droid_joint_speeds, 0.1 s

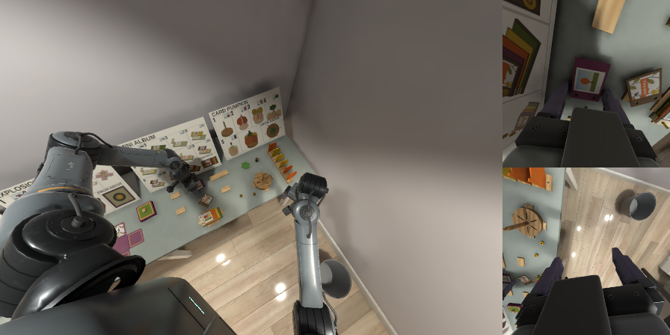R joints 19 -6 -37 89 20 -110 18, 463 5 226, 0 0 -100, 0 -100 0, 94. L joints 26 71 -80 87 -37 -15 78, 267 491 19, 0 0 -100, -33 -95 0, 66. Torso joints 772. Base. Camera 209 38 924, 35 27 -90, 62 -79 0

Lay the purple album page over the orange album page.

[0.00, 0.00, 0.00, 0.00, 0.00, 0.00, 0.00, 0.00, 0.00, 0.00, 0.00, 0.00, 0.00, 0.00, 0.00, 0.53, 0.000, 0.000, 0.000, 0.00]
